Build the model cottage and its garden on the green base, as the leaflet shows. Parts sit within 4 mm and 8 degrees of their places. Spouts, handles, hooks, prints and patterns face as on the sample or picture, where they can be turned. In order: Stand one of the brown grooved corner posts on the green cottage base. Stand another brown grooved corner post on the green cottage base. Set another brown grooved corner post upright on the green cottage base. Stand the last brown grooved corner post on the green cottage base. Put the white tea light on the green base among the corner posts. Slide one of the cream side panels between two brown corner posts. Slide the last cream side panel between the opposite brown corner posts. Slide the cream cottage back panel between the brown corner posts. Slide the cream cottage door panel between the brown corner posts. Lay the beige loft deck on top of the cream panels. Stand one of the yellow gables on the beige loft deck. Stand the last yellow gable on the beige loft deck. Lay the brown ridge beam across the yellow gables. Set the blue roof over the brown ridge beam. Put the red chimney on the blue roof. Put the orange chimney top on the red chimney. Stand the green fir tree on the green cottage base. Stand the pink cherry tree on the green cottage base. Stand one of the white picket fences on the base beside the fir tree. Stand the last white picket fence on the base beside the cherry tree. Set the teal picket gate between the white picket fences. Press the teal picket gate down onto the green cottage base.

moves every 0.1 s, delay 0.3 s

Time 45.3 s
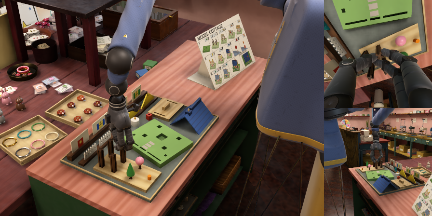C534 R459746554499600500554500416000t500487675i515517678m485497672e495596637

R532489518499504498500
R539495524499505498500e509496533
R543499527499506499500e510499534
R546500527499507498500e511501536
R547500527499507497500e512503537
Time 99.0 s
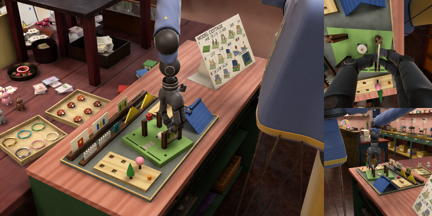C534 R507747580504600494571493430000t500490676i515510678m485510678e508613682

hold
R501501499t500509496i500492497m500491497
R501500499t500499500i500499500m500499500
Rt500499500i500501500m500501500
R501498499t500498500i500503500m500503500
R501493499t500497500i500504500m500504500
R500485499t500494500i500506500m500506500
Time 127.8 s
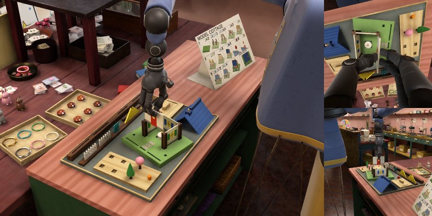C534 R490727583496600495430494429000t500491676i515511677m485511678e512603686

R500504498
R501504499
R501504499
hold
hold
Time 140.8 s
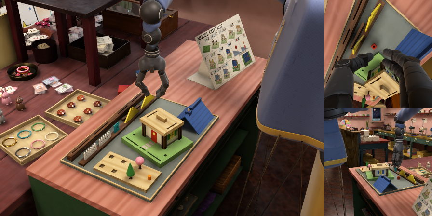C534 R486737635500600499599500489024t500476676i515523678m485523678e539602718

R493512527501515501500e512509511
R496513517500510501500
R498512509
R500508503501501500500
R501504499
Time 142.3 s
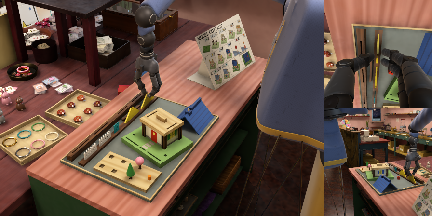C534 R480754657499600500586500450015t500480676i515518678m485518678e546614726

R501504499t500496502i500502501m500503501e499503500
R500501499t500501500i500499500m500499500e499500499
Rt500502500i500498500m500498500
Rt500498501i500503501m500501501
Ri500503501
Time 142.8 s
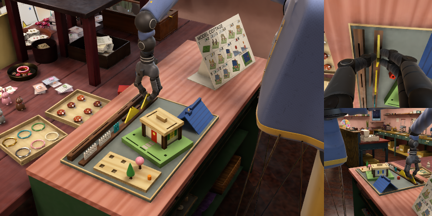C534 R480758658499600500586501450009t500484675i515515677m485516677e545615725

hold
R501499498
Rt500500501i500499500m500499500
Rt500504500i500496500m500496500
hold
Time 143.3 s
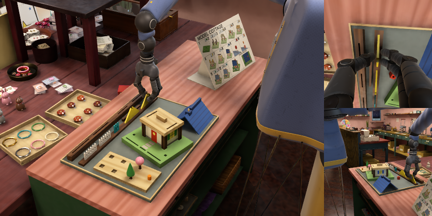C534 R480758658499600500586501450012t500482676i515516678m485516678e545616725

Rt500505500i500496500m500495500
Rt500504500i500496500m500495500
Rt500499500i500496500m500495500
Rt500502499i500499499m500499499
Rt500509496i500495497m500495497
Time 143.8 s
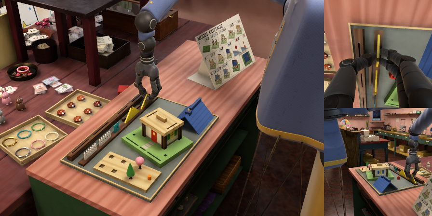C534 R480758657499600500586501450003t500486677i515512678m485512678e545616725

Rt500516493i500491496m500491496
Rt500518492i500488495m500488495
hold
R501494499m500487494
R501489499t500515493
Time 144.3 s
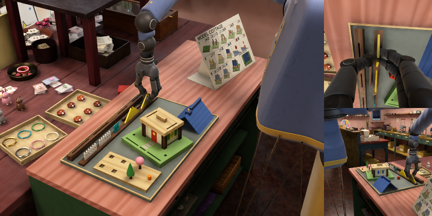C534 R480758657499600500586501450001t500488676i515511677m485511678e545616725

R502481494
R504474487500501500500
R508471476500502499500
R512473466500503499500e492487493
R514474458499504499500e487486487
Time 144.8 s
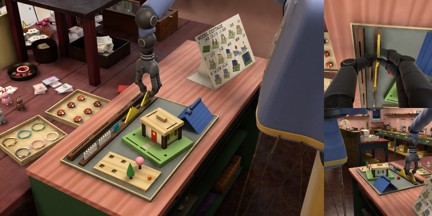C534 R481751655499600499586501449000t500488676i515511677m485511678e546612726

R515474453499505499500
R516475450500506499500
R517474450499506498500
R517474451499505498500
R517474451499505499500e481486478
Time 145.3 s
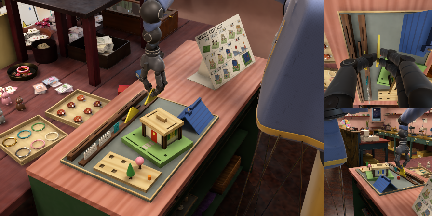C534 R489737633500600499582500442000t500488676i515511677m485511678e538604718

R517476450499506499500
R517477449499506498500
R517481448499505498500
R518485447499505499500e476494468
R516495451499504499500e476499468
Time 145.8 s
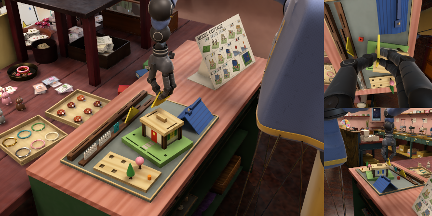C534 R498724606501600497575497434000t500488676i515511677m485511678e526597704

R514505458499503499500
R510514470
R507520483
R504518492
R502512496
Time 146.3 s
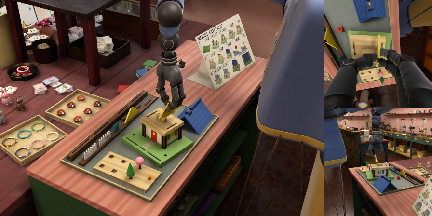C534 R506723582503600496570495429000t500488676i515511677m485511678e513598686

R501506498
hold
hold
R501499498
R501501498
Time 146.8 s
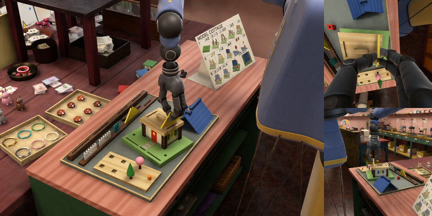C534 R507730580503600496570495429000t500488676i515511677m485511678e511603684

R501503499500498500500
R501504499
R501505499
R501505498
R501504498
R500504499e501502503
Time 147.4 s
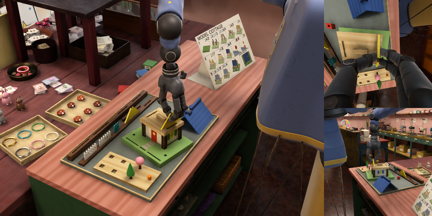C534 R507731580503600495571495430000t500488676i515511677m485511678e510605684

R500505499e500502501
hold
R501499499
hold
hold
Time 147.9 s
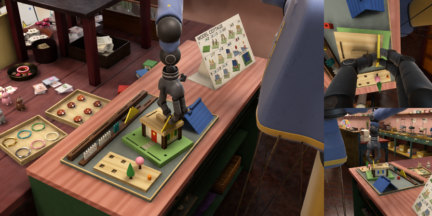C534 R507734580503600496571495430000t500488676i515511677m485511677e510606683

hold
hold
hold
R500500498t500510496i500492497m500492497
Rt500502499i500498499m500498499
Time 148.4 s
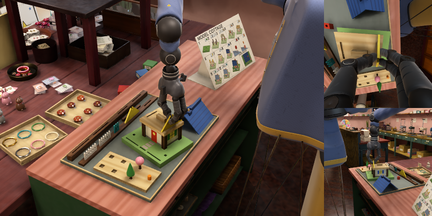C534 R507734580503600496571495430000t500488676i515511677m485511677e510606683

Rt500499500i500501500m500501500
R500497499t500498500i500502500m500502500
R501489499t500497500i500503500m500503500
R500479499t500495500i500505500m500505500
R498470501t500495500i500505500m500505500
R494467507t500496500
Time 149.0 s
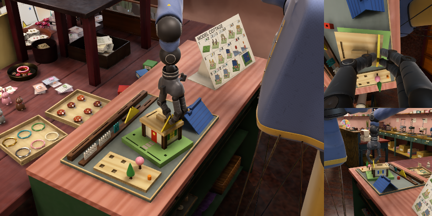C534 R507732580503600495571495430006t500485676i515514678m485513678e510604684

R484475519500498500500
R473488531500496500500m500501500e521490526
R466503538501495500500e518499525
R464516541501494501500e514509521
R463524540501493501500
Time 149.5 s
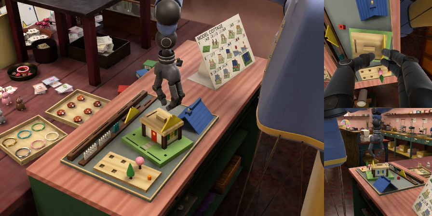C534 R500719589503600495574495432016t500480676i515518678m485518678e518595692

R465528540502493502500
R466530539502493502500
R467530538502493502500e506515513
R470528535501494502500e505514510
R474524530501495502500e503514507
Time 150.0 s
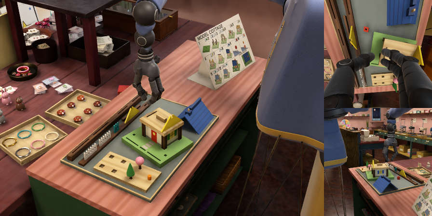C534 R479732612502600497582497442016t500480676i515518678m485519678e523602702

R479520524501496502500
R484516517501498502500
R491513510501499502500
R497509504
R499504500
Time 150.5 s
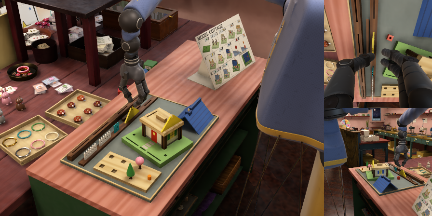C534 R465745628501600498586499449016t500480676i515518678m485519678e525609705

hold
hold
hold
R501504499t500501500m500499500
R500509499t500506498i500496499m500496499
R500513499t500502500i500499500m500499500
